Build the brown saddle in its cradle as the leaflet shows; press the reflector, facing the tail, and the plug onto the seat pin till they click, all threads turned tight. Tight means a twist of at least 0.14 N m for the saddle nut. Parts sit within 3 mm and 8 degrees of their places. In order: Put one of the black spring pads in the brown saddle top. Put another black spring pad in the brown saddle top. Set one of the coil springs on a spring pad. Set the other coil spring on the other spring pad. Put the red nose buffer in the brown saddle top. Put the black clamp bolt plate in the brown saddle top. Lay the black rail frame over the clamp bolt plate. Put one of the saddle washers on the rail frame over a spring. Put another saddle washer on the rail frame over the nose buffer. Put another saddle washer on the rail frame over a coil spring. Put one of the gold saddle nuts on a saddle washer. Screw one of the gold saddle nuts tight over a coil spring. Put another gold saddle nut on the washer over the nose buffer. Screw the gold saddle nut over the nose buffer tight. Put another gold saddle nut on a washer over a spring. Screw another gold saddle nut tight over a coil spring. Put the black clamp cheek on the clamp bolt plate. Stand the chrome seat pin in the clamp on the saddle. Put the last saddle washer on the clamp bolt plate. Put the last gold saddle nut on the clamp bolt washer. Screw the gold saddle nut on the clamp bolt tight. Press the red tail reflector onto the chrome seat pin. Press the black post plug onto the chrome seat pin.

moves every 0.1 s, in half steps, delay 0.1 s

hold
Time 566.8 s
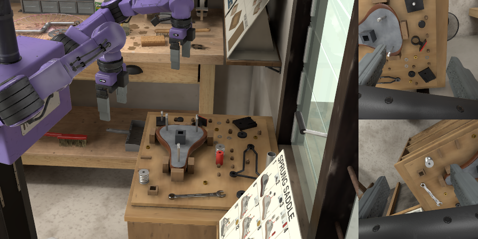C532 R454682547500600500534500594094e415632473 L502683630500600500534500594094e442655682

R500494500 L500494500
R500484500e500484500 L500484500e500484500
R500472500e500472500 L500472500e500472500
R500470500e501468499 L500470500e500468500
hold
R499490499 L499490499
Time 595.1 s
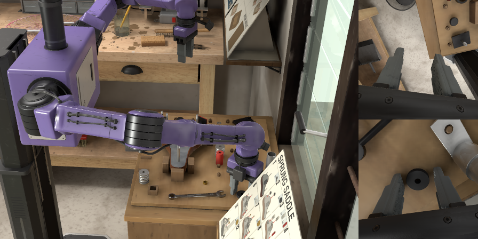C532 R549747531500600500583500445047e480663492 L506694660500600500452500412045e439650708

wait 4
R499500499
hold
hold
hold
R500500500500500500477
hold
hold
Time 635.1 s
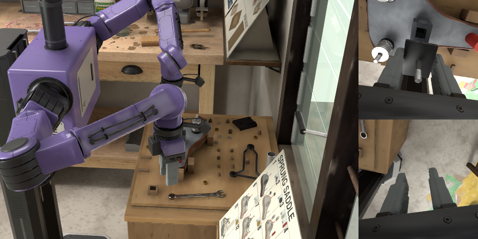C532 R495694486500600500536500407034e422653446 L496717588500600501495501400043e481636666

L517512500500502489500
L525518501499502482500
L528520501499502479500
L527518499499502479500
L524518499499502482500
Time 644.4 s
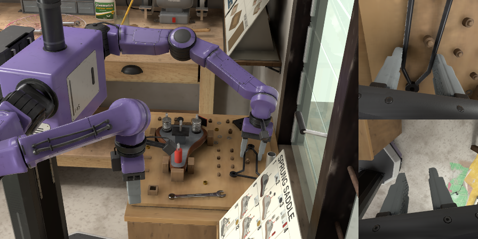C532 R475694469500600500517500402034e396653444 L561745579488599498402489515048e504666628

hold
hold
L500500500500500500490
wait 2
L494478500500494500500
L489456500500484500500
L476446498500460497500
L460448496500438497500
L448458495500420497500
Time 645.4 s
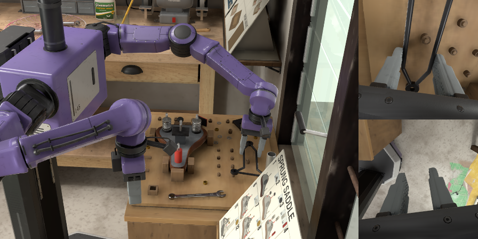C532 R475694469500600500517500402034e396653444 L560741579489599498401489507048e504662631

L442462494501410499500
L439464494501406499500
L439464494501406499500
L438466496501406499500
L438466496501404499500
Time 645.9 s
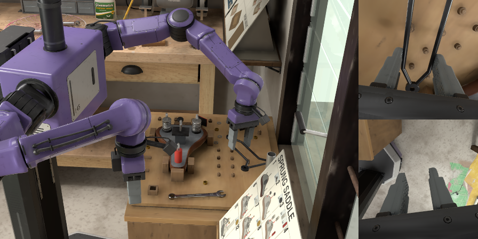C532 R475694469500600500517500402034e396653444 L549734578494600494413492452048e502653643

L438466496503404500500
L438466496503404500500
L438466496503404500500
L438466496503404500500
L439466497503404500500
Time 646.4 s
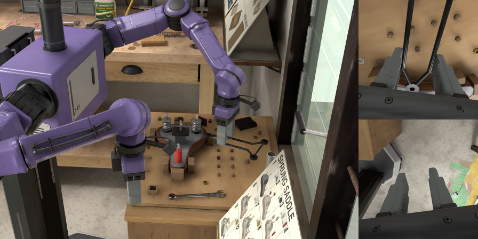C532 R475694469500600500517500402034e396653444 L538727577499600494460494409048e500647651

L439466497503404500500e486468514
L439468497503406503500e486468511
L436468497503406503500
L436466497503406503500
L436466497503404503500
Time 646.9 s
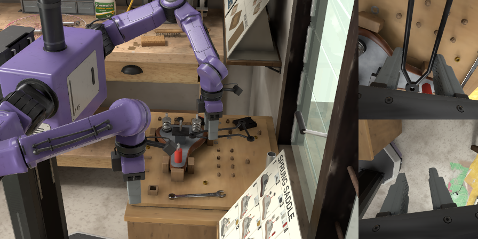C532 R475694469500600500517500402034e396653444 L526721576502600496523495403048e497641654

L436466497503404503500
L436466497503404503500
L436466497503404503500
L438466496501404504500
L438470496501406504500
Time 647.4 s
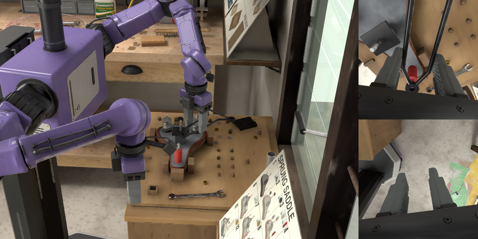C532 R475694469500600500517500402034e396653444 L513714576502600499577498436048e495637655

L439478497500410503500
L451502497500426503500
L465524498500448503500
L480528500500470503500
hold
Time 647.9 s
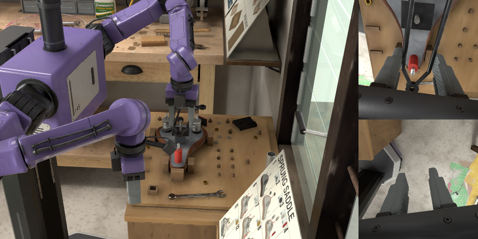C532 R475694469500600500517500402034e396653444 L503712575500600499599500487048e494636656

hold
hold
L499500501501500499500
hold
hold
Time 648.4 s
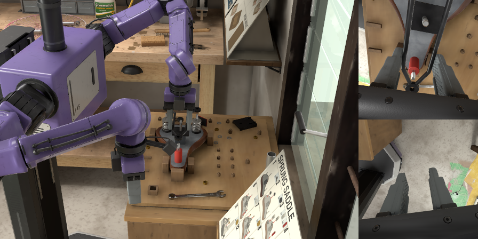C532 R475694469500600500517500402034e396653444 L502715575500600499600500493048e494637656

L500508500503500500500
L501518499504500499500
L501522499
L501522499504500499500
L500520500
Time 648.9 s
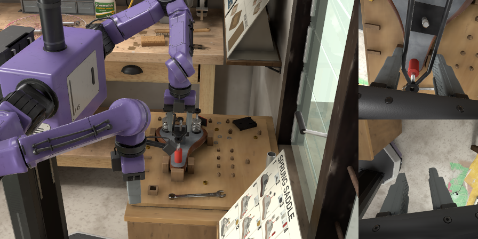C532 R475694469500600500517500402034e396653444 L502717575500600501600500493048e495637655

L499520501
hold
L499510501
hold
hold
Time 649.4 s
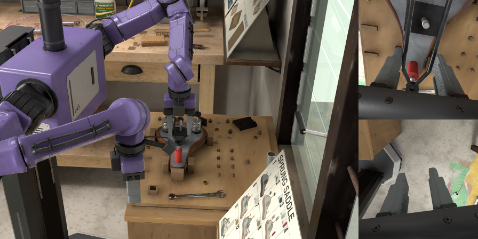C532 R475694469500600500517500402034e396653444 L502719575501600501600499493048e496638654

hold
L499508501
hold
L501506501
L499506501
L497506500
hold
L497504503
hold
L498506504
hold
L500504503
hold
L501506504
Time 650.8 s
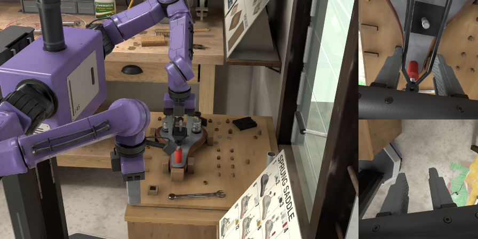C532 R475694469500600500517500401034e396653444 L502719575501600501600499493048e496638654

L503506503
L503506500
L501506499
hold
L499506499
hold
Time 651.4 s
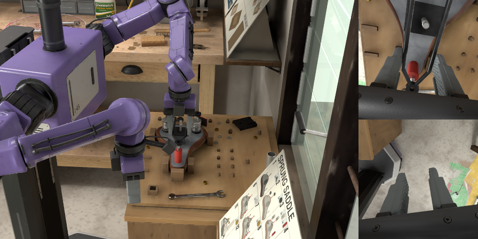C532 R475694469500600500517500402034e396653444 L502719575501600502600499493048e496638653

L500506497
L497504497
L496504498
L494506503
hold
L496504507
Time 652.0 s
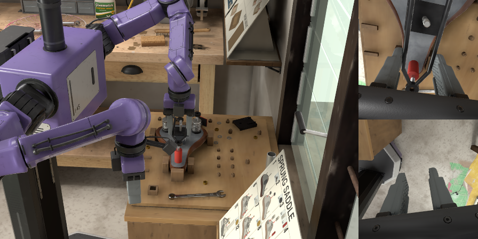C532 R475694469500600500517500402034e396653444 L502719574501600502600499493048e496638653

hold
L497506508
L500506508
L503506509
hold
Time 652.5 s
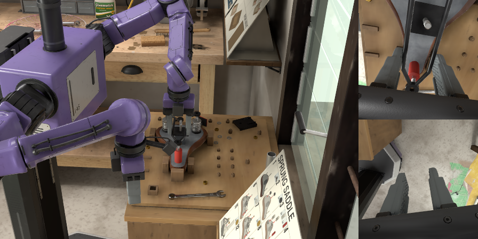C532 R475694469500600500517500401034e396653444 L501719575501600502600499493048e496638654

L506504506
L501502501
L500502500
L499502501501500501500
L499504501501498501500
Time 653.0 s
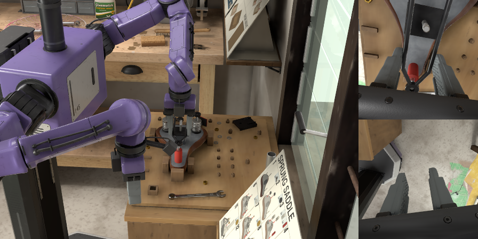C532 R475694469500600500517500401034e396653444 L502720576500600502600500493048e496638654

L499506501
L499508501503498503500
L499508501
L499508501503498503500
L499506501504498502500
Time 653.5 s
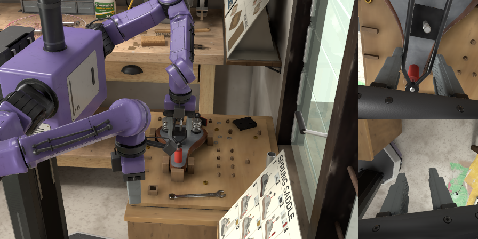C532 R475694469500600500517500402034e396653444 L502721576499600503600501494048e496639653

L499506501504498502500
L499506501504500502500
L499508501
L499508501503502503500
L499508501504502502500
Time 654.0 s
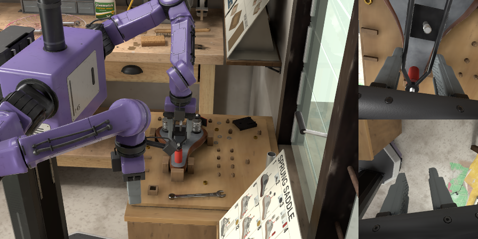C532 R475694469500600500517500402034e396653444 L502723576498600505600502494048e497639652

L497508503
L497510503
L499510501506500503500
L499508501503500503500
L499508501
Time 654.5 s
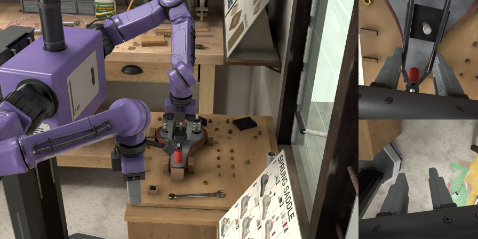C532 R475694469500600500517500402034e396653444 L502724576498600505600503494048e497640651

hold
L499506501500498503500
L500500500500500500500
hold
hold
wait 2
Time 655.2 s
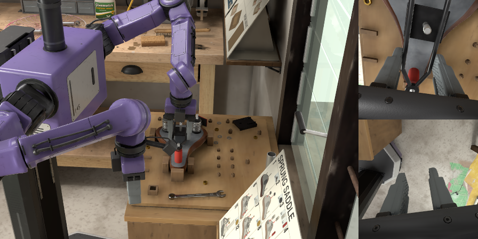C532 R475694469500600500517500402034e396654444 L502724576498600506600502494048e497640651

L501502499
L501504499497500500500
L501506499496500498500
L501506499493502498500
L501508499493502498500
L500508497493502498500
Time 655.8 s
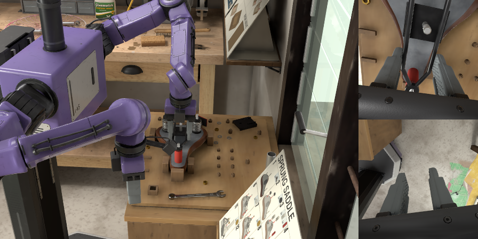C532 R475694469500600500517500402034e396653444 L502724576499600506600501494048e497640651

hold
L499504499494502500500
hold
hold
L501502499
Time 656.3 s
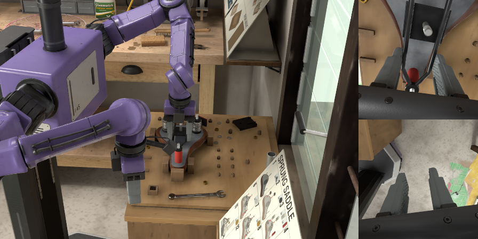C532 R475694469500600500517500402034e396653444 L502725575501600503600500493048e497640652

hold
L501502499499500501510
hold
hold
hold
hold
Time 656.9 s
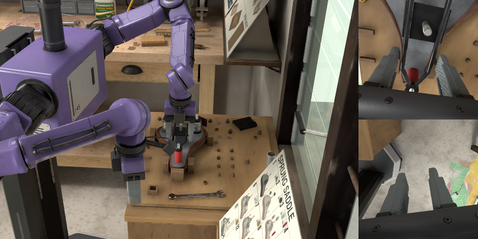C532 R475694469500600500517500402034e396653444 L502725575500600502600500493058e497641652

hold
L503474500499502501500
L514452503500508500500
L549454508499530499500
L586474515500554500500
L615496523499574501500
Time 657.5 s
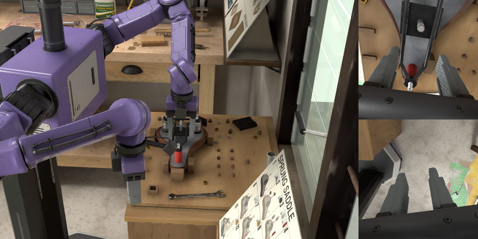C532 R475694469500600500517500402034e396653444 L504720576500600502599500489058e496639654

L628512530499584501497
L623522543499588501500
L609530559499588499500
L586538581499588499493
L564546602499588499487
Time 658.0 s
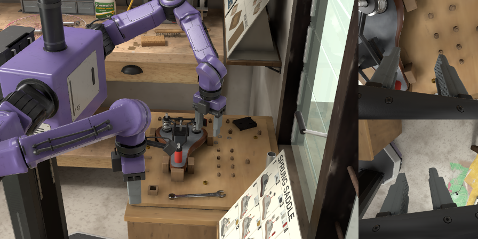C532 R475694469500600500517500402034e396653444 L527722582499600501580501440055e496641655

L547552616499586499500
L534556622499582499496
L523550611500570500500
L515540591500558500500
L509526558501538499500
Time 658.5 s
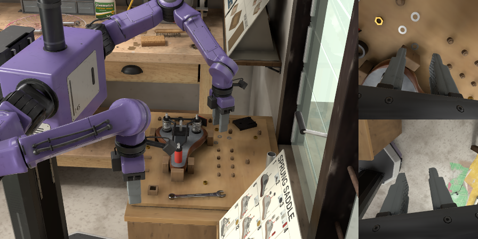C532 R475694469500600500517500402034e396654444 L536731603500600500535500406038e493646668

L505514531
hold
hold
hold
hold
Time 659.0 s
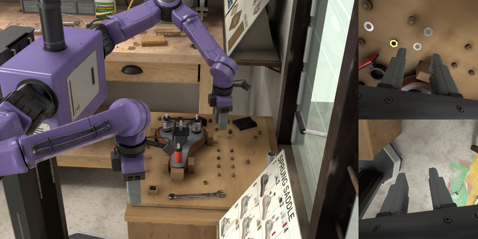C532 R475694469500600500517500401034e396653444 L538735610500600500519500402038e491648672

L500524500500500500492
L499548501500500500490
L499562501
L499560501
L499544501
L500528500
